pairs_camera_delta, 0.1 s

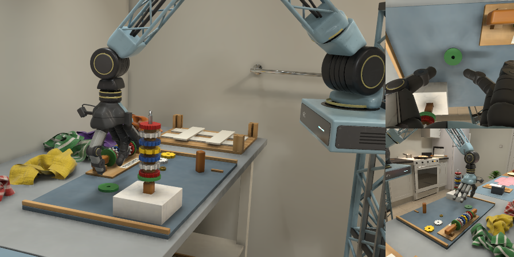R -226 98 1240, -4 97 22, 43 -18 88, 62, tips 0 -43 168, 30 122 160, 0 42 170, -30 125 157. Camera 1243, 4 -98 -22

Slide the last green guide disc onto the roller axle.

position x=-9 y=+27 z=+21 rotation rx=-0.1 ry=+2.4 rz=+0.5 grip=-1 thumb thumb_x=+0 thumb_y=+0 thumb_z=+0 index index_x=+0 index_y=+3 index_z=-3 middle middle_x=+0 middle_y=+0 middle_z=+0 ring ring_x=+0 ring_y=-1 ring_z=+1
